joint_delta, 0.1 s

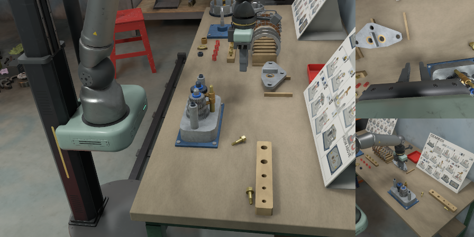R joints 17 14 22 101 -6 66 10, 507 8 113, -1 -1 -100, -6 -100 1, 24. Torso joints 342. Camera 550 -1071 638, -20 81 -55, 98 18 -9

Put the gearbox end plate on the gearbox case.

R452549508458481493551500
